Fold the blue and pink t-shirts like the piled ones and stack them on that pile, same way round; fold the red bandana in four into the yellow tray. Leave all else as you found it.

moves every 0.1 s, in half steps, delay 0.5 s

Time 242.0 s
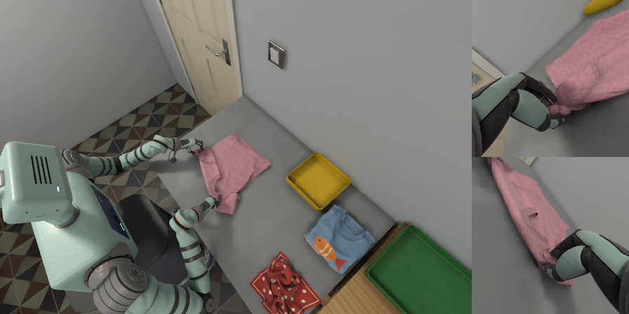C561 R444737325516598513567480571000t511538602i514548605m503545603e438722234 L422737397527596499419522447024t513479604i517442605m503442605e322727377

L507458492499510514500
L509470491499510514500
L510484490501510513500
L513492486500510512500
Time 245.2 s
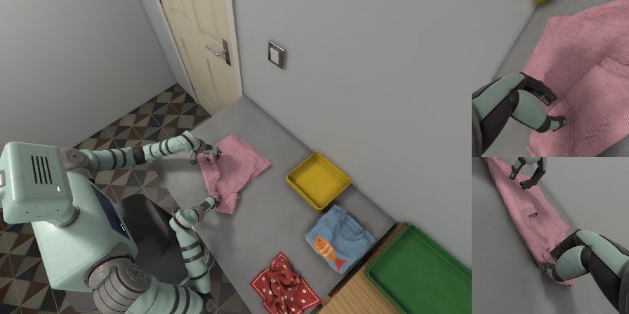C561 R444737325516598513567480571000t511538602i514548605m503545603e438722234 L440738384487599495407486466030t513482604i518439605m503439605e355716384

Lt500499500i500501500m500501500
Lt500494499i500504499m500502499
Lt500500501i500501500m500502500
Lt500497500i500502500
Lt501491498i500506499m500504500
Lt500501500i500499500m500501500
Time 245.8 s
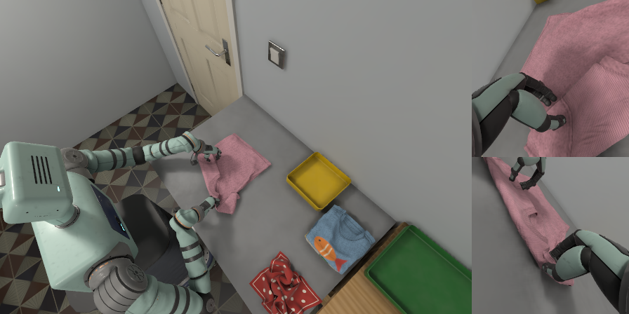C561 R444737325516598513567480571000t511538602i514548605m503545603e438722234 L440738384487599495407486466026t513479604i518442605m503440605e355716384

Lt500501500i500499500
Lt499504501i500498501m500500501
L496498497i500499500m500499500
Lt500495499i500503499m500502499
L497496499t500499500i500501500m500503500
Lt500496499i500502500m500502500
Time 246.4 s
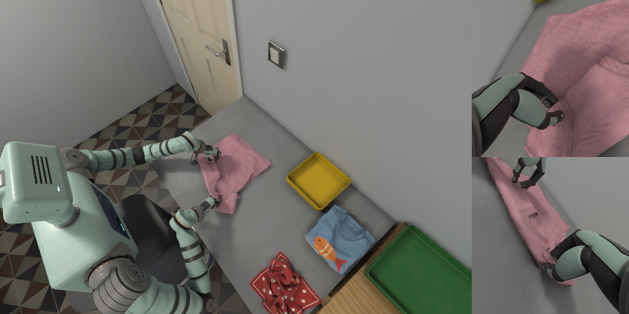C561 R444737325516598513567480571000t511538602i514548605m503545603e438722234 L440738384487599495407486466017t513474604i518445605m503444605e355716384

Lt501491497i500505499m500503499
Lt500501500i500500501m500501500
L497498499t500502501i500499500
Lt500498500i500502500m500502500
